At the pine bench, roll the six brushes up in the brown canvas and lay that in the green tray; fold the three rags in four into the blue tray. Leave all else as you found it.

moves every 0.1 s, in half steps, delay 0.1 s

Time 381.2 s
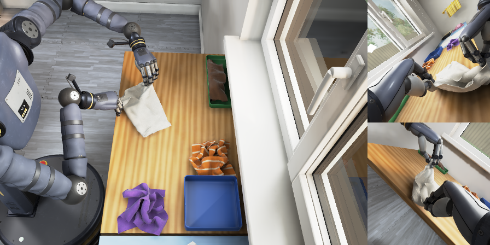C553 R443760459520596521590473534000t514546623i521551626m502548625r487547622l472549610e422752366 L473748484523584451464554576000t512453621i522449625m505444626r488456620l472451610e385703554

R514470460 L499486492500494500500
R516470460498502498500 L499482490500494500500
R520466460498502496500 L501478488498492498500
R525462457498500496500 L502474486498492498500
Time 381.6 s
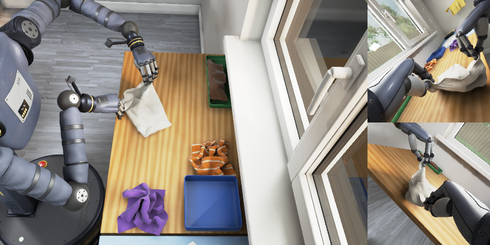C553 R447754450522596520590473534000t514546623i521551626m502548625r487547622l472549610e424750360 L473745482525584452461555574000t512453621i522449625m505445626r488456620l472451610e383701554

R531456454500500496500e522476465 L504470481498490498500
R537452452499502494500 L504464479498488498500
R537452452497502494500 L504462477498488498500
R537452452497502494500 L504462477498490498500
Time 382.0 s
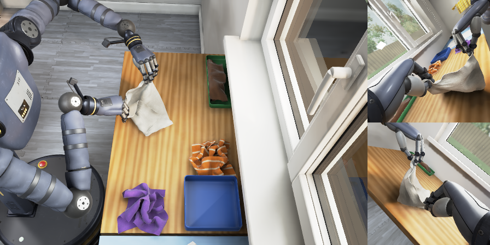C553 R454744440525595519589470534000t513546623i521551626m502548626r487547622l472549610e429746352 L474738478530583452456556570000t512453621i522449625m505445626r488456620l472451610e382699555

R537450452499502494500 L506460477496490498500
R537450454500502496500 L506460477496490498500
R537448456498500496500 L506458477498490498500
R534444458498502496500e523462471 L507454475498490498500
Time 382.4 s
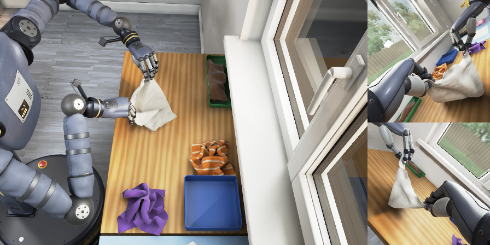C553 R462734429529594517588467533000t513546623i521551626m502548626r487547622l472549610e432740345 L475729473535581453451558565000t512453621i522449625m505445626r488456620l472451610e383697555

R532442462500504496500t507535479 L507450473498492496500
R531440466498502496500 L509448471496492496500
R531440468498502496500 L509446473496494498500
R531438468498504496500 L511444471498494498500
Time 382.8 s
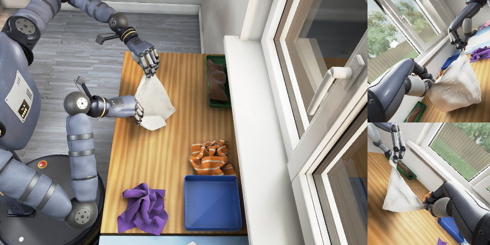C553 R469721421532594515588465533000t513546623i521551626m502548626r487547622l472549610e437732340 L477719467540579454449561561000t512453621i522449625m505445626r488456620l472451610e385695555

R531438468 L511446471498492498500
R531438466500502498500 L509446471496494498500
R531440466500504498500 L509446473496494498500
R529442471498504496500 L509448475498494496500
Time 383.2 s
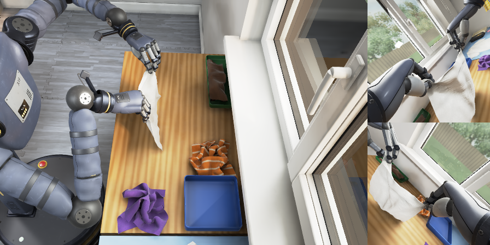C553 R476707414534593514588464531000t513547623i521551626m502549626r487547622l472549610e441724338 L480706461543578454447563557000t512453621i522449625m505445626r488456620l472451610e391695553

R525448473 L510454477498494496500e533494488
R518462480500502498500 L506464483
R511476487 L503478488498496500500
R506488495 L501490494
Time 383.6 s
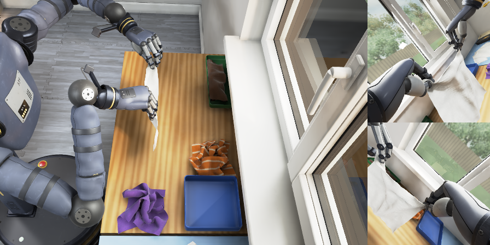C553 R482696408536593512588462530000t513547623i521551626m502549626r487547622l472549610e444717337 L482696456546576455446564554000t512453621i522449625m505445626r488456620l472451610e398695551

hold
hold
hold
hold
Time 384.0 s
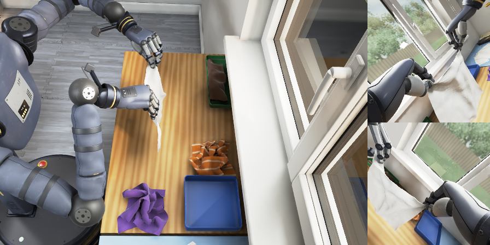C553 R483695407536593512588462530000t513547623i521551626m502549626r487547622l472549610e445716337 L482695455546576455445565553000t512453621i522449625m505445626r488456620l472451610e399695551

hold
hold
hold
hold
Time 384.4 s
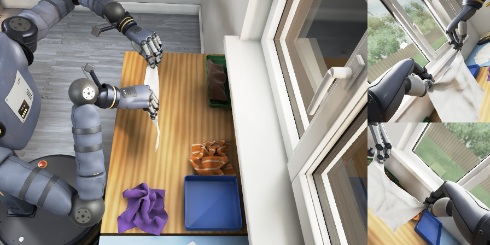C553 R483695407536593512588462530000t513547623i521551626m502549626r487547622l472549610e445716337 L482695455546576455445565553000t512453621i522449625m505445626r488456620l472451610e399695551

hold
hold
hold
hold
